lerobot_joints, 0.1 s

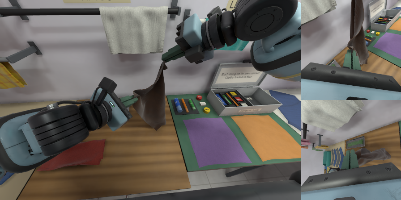R joints 117 46 -60 117 82 -67 76, 522 -88 1177, 53 62 -58, 18 -75 -63, 2. L joints 86 34 -57 143 29 -80 23, 456 32 1060, 73 -55 -41, -68 -57 -45, 2. Torso joints 406. Base. Head -5 45. Camera 195 -7 1314, 70 -6 -71, -9 -100 0
{"right_j1.pos": 116.8, "right_j2.pos": 45.6, "right_j3.pos": -59.8, "right_j4.pos": 117.2, "right_j5.pos": 82.4, "right_j6.pos": -66.8, "right_j7.pos": 76.0, "right_grip.pos": 1, "left_j1.pos": 85.5, "left_j2.pos": 34.3, "left_j3.pos": -57.0, "left_j4.pos": 142.6, "left_j5.pos": 29.3, "left_j6.pos": -80.1, "left_j7.pos": 22.7, "left_grip.pos": 2, "t1.pos": 406.4, "forward.pos": 0.0, "left.pos": 0.0, "turn_left.pos": 0.0, "pan.pos": -4.9, "tilt.pos": 45.1}

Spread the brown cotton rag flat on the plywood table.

{"right_j1.pos": 116.5, "right_j2.pos": 45.9, "right_j3.pos": -59.6, "right_j4.pos": 117.1, "right_j5.pos": 82.8, "right_j6.pos": -66.8, "right_j7.pos": 75.6, "right_grip.pos": 0, "left_j1.pos": 90.3, "left_j2.pos": 34.2, "left_j3.pos": -57.5, "left_j4.pos": 142.4, "left_j5.pos": 31.9, "left_j6.pos": -85.0, "left_j7.pos": 19.4, "left_grip.pos": 0, "t1.pos": 406.4, "forward.pos": 0.0, "left.pos": 0.0, "turn_left.pos": 0.0, "pan.pos": -4.9, "tilt.pos": 45.1}
